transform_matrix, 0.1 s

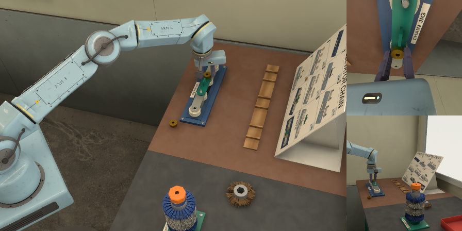R 767 77 66, 1 0 -100, -90 44 0, 26. Base. Camera 245 -832 1056, 26 61 -75, 87 -49 -10
matrix: -0.442 -0.897 0.005 0.767 -0.897 0.442 0.003 0.077 -0.005 -0.004 -1.000 0.066; gripper: 0.026
base: 0.000 0.000 0.000

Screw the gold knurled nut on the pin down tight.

matrix: -0.442 -0.897 0.005 0.767 -0.897 0.442 0.003 0.077 -0.005 -0.004 -1.000 0.065; gripper: 0.036
